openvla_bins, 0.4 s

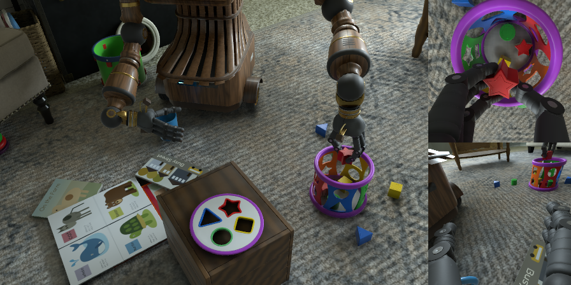R -132 -76 1424, 98 5 19, 11 66 -74, 126, tips 0 -75 145, 23 74 147, 0 74 147, -23 74 147. L 415 33 1221, 16 80 58, -79 -24 56, 24, tips 0 23 145, 23 -11 148, 0 -19 147, -23 0 144. Camera 1070, -8 -74 -67

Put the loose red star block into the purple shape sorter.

128 128 128 128 128 128 255 128 128 128 128 128 128 128 128 128 128 128 128 123 171 157 128 126 127 17 128 125 126 128 129 127 128 130 127 128 131 127
